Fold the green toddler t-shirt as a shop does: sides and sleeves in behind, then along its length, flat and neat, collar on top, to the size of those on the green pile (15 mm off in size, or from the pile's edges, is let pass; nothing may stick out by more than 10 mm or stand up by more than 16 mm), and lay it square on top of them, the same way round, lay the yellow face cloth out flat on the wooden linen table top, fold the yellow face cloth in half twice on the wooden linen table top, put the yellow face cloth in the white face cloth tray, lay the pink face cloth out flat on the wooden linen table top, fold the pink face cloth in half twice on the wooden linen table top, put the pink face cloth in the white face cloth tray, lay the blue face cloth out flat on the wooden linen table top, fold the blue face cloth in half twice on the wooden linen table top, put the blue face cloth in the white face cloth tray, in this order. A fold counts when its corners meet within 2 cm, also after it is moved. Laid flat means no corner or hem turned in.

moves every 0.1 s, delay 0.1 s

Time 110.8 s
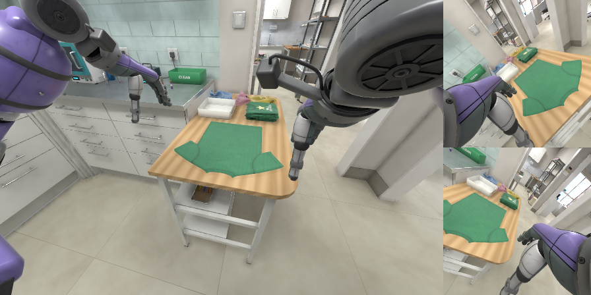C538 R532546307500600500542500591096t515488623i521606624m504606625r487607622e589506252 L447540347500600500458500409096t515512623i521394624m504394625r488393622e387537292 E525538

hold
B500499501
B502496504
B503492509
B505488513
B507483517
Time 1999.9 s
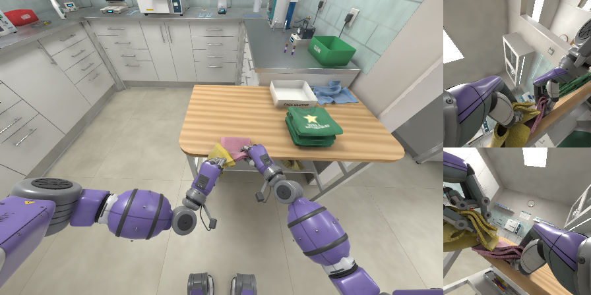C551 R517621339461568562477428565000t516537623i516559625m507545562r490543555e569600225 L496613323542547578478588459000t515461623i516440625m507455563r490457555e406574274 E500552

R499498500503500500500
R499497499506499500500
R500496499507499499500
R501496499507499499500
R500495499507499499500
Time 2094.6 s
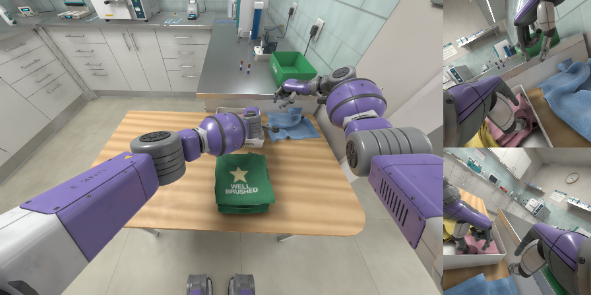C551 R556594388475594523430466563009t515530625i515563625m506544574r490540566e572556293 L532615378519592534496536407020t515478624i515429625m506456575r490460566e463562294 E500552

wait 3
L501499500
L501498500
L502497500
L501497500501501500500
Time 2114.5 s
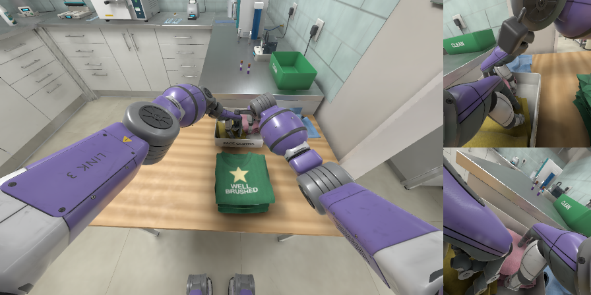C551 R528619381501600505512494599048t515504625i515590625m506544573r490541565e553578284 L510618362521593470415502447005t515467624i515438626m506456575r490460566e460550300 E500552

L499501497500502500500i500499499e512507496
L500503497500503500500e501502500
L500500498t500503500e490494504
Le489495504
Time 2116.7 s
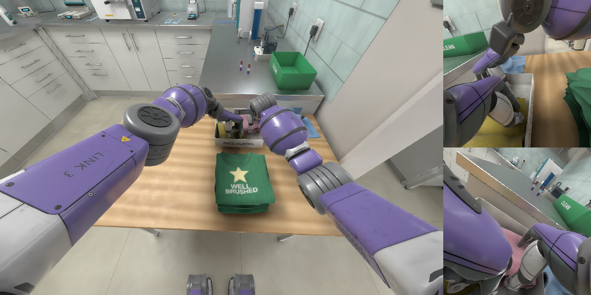C551 R528618381501600505512495599049t514503625i515591625m506544574r490541566e553578284 L510617359518593468411502455003t515465624i516438625m507456573r490460565e457549300 E500552

R500492500 L500492500500500500500t500505500e486491505
R500492500t500502500i500498500 L499493500t500502500
R500492500501498500500t500502500i500497500 L497492501501499500500
R500491499501497500500t500503500i500497500m500500498r500500498 L493491501503497499500
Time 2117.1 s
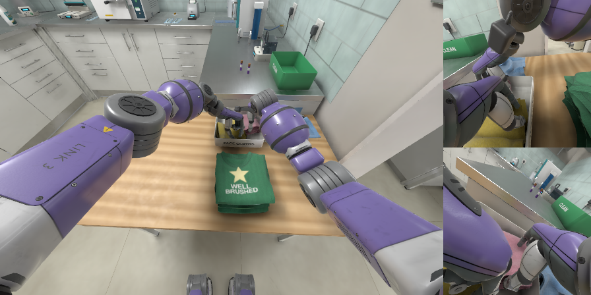C551 R528615381501600505512495599050t515503625i515591626m506544574r490541566e553577285 L510614359518593468411502455010t515471624i515436625m507456574r490460566e454546302 E500552

R500491499500496500500i500498500m500500501r500500501 L491489501503497499500
R500491499500496500500t500503500i500497500m500499500r500499500 L491490501503497499500
R501491499501495500500t500503500i500497500m500500498r500500499 L492489502503497499500
R501492498501495500500t500503500i500497500m500500501r500500501 L493490501503497499500
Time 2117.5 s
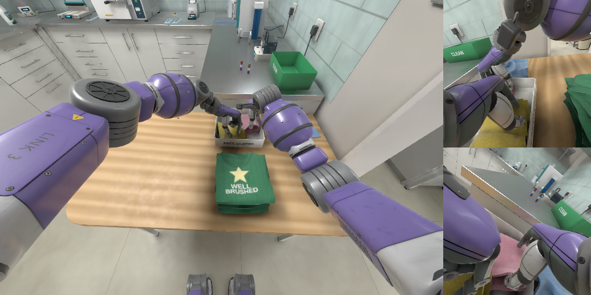C551 R528611381500600506507494600045t515505625i515588626m506544574r490540566e555577285 L507610359520594472413504451010t515471624i515436625m507456574r490460566e443540303 E500552

R500491498500496500500m500500501r500500501 L492490501503497499500
R500492498500495500500t500503500i500497500m500500499r500500499 L492490501503497499500
R500494498500492501500t500503500i500497500m500500501r500500501 L491492502504497499500
R500497496500489501500t500503500i500496500m500500501r500500501 L491494503504496499500
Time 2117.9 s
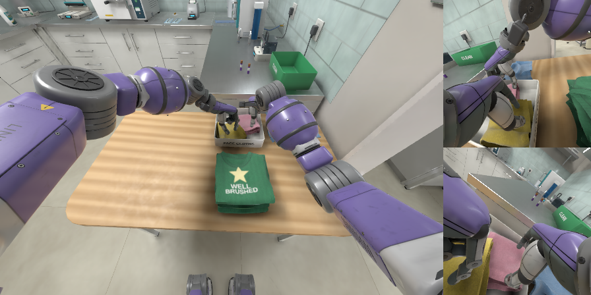C551 R528608380500600507500493600040t515508625i515585626m506544574r490540566e557577285 L504606360523595477415508448010t515471624i515436625m507456574r490460566e435535303 E500552

R500498495501487502500t500503500i500497500r500500501 L490495503505496498500
R499498494501486502500t500503500i500496500 L490495503505497498500
R500499494500486502500t500503500 L490495503504497498500
R500499495500486501500t500503500i500495500 L490495503504497498500
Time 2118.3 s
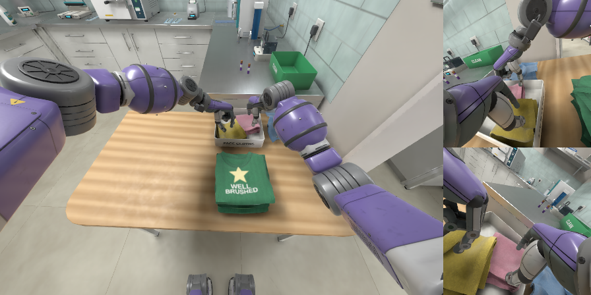C551 R527607378496600508480492598034t515513625i515579626m506543574r490540566e563577283 L500604362526595486418514444010t515471624i515436625m507456574r490460566e427532302 E500552

R500499495501486502500t500504500 L490495503505497498500
R499498495501486502500t500504500i500495500 L490495503505497498500
R499498494500486502500t500504500 L490495503504497499500
R499498495500486502500t500504500i500496500 L490495504504497499500
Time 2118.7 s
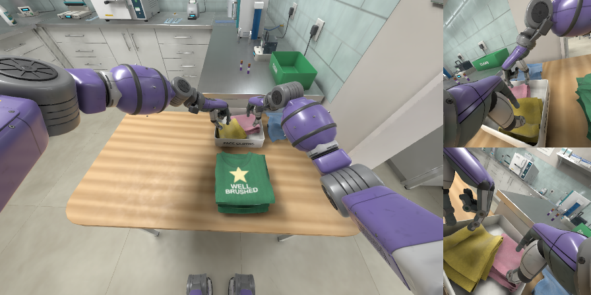C551 R527606375493599508462490592027t515517625i515574626m506543574r490540566e566576282 L496602363529595493421520442010t515471624i515436625m507456574r490460566e421531300 E500552

R500498495500486502500t500504500 L490495504505496498500
R500498495501487501500i500496499 L490496503505496498500
R500498495501487501500t500504499i500494499m500500497r500500498 L490496503504497498500
R500499495500487502500t500505500m500500499r500500499 L489496503504497499500
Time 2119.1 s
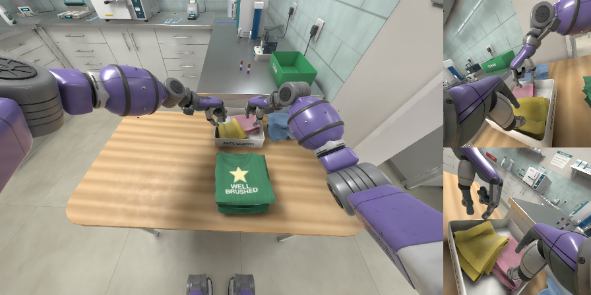C551 R527605373490599507447489584021t515521625i516571626m506543574r490540566e568575282 L493600365531595500425525439010t515471624i515436625m507456574r490460566e417530299 E500552

R500498495500486502500t500505500m500500501r500500501 L490496503505497498500
R499498495500486502500i500497500m500500502r500500501 L490495503505497498500
R500499494500486501500t500504500 L490496503504497498500
R499499495500487501500t500504499i500498500m500500499r500500499 L491495503504497499500
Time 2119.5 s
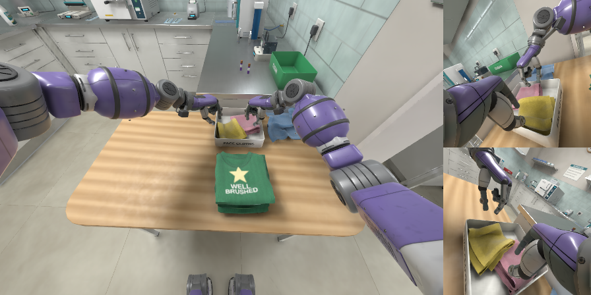C551 R526605371487599505432487572014t515526624i516566625m506543574r490540566e569573283 L488598366533594508428531438010t515471624i515436625m507456574r490460566e412530297 E500552

R499502495500487501500t500502500i499500500m500501500r500500501 L494497502503498499500
R498504495500488501500t500502500i500499500m500501500r499500500 L497498500502499499500
R498506494499489501500t500503499i500497499m500500498r500500498 L499500500501499500500
R497506494499489501500t500504500i500497500m500500501r501500500 L499500500502500500500
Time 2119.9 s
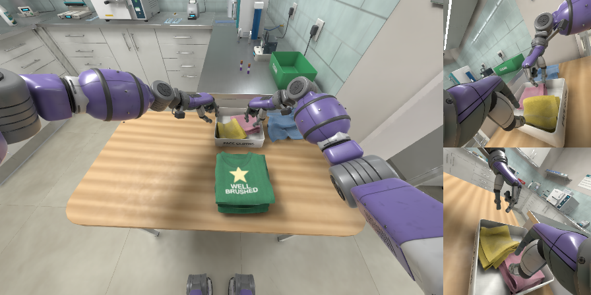C551 R526605369484599502420486558010t515529624i515565625m506544574r490540566e568571285 L486596367535593513430534437010t515471624i515436625m507456574r490460566e409530295 E500552

R497506494499488500500m500500501r500500501 L499499500
R497506495499488500500t500502501i500498501r500500501 L498500499501500500500
R498506495499489500500t499503500i500497500 L499499500501499500500
R498506495499489500500t500502499 L499500500501499500500
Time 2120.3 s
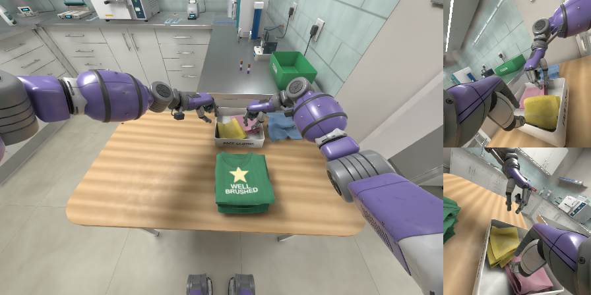C551 R525608367484599499412486545005t515533624i516562625m506544574r490540566e566569287 L485596367534593515430536438010t515471624i515436625m507456574r490460566e408530295 E500552

R498506495499489501500t500505499i500496499m500500497r500500498 L499499500502500500500
R497505495499489501500t500499500i500501500m500499500r500500501
Rt500502499i500498499m500500499r500500499 L499500500
Rt500502500m500500498r500501498
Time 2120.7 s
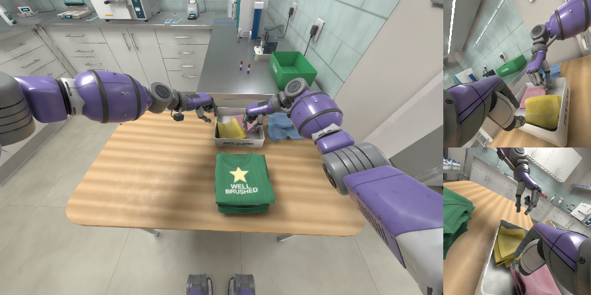C551 R524610364483598495406486531000t515536624i516558625m506544573r490540565e563566290 L485596367534592517431537438010t515471624i515436625m507456574r490460566e407531294 E500552

Ri500498500m500500497r500500497
Rt500501500i500499500m500500497r500500497
Rt499498501i499504501m500500501r500499500
R500501500500500499500t500498501i500503501m500500504r500500503
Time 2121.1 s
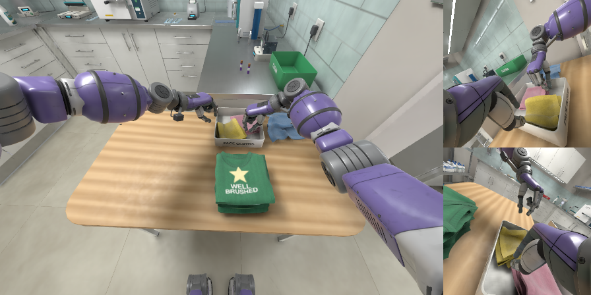C551 R524610364483598494405486529000t515538624i516557624m507544571r490540563e563566291 L485596367534592517431537438010t515471624i515436625m507456574r490460566e407531294 E500552

R500503500500503498500t500502500i500499500m500500502r500500502
R500504500499505497500t500501500i500499500m500500502r500500502
R500505499499507496500t500503499i500498499
R499504500500507496500t500503499i500498499m500500498r500500499
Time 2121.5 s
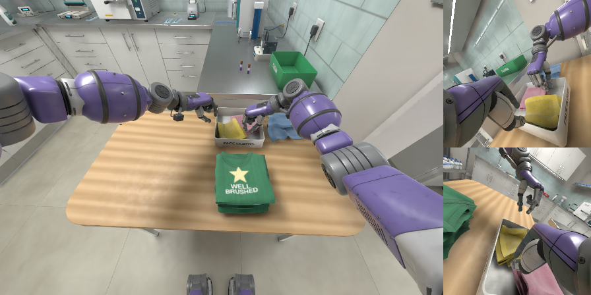C551 R524611364486599494406488532000t515538624i516558625m507544573r490540565e563567290 L485596367534592517431537438010t515471624i515436625m507456574r490460566e407531294 E500552

R499505499500507496500t500499500i500501500m499500500r500500501
R499504500500507496500t500502500i500499500m500500499r500500499
R499505499499507496500m500500498r500501498
R499505499499507496500t500499501i500501501m500500501r500500501
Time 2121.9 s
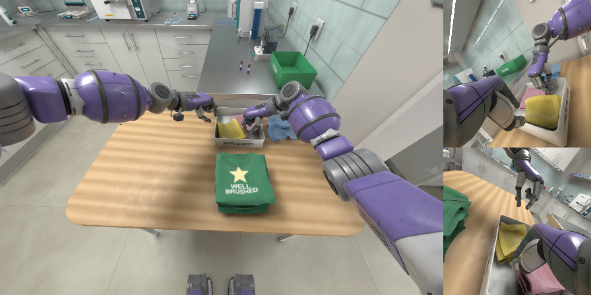C551 R524613364491599495409494542000t515539624i516557624m506544573r490540565e565570287 L485596367534592517431537438010t515471624i515436625m507456574r490460566e407531294 E500552

R499505500500507496500t500499500
R499504500500507496500t500502499i500499499m500499500r500499500
R499505500500507496500t500499500i499500500m500500501r500500501
R499504500500507497500t500503499i500497499m500500499r500500499
